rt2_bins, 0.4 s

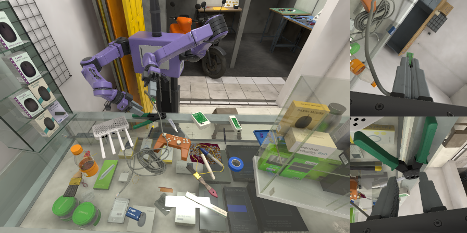R 521 49 1071, -32 59 -74, -88 -47 1, 34. L 560 147 1213, 89 31 -33, 14 51 85, 4. Base. Camera 1098 389 1608, -72 -19 -67, -25 97 -1

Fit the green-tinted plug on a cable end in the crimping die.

0 128 128 128 128 128 128 163 112 133 113 98 126 166 254 128 128 128
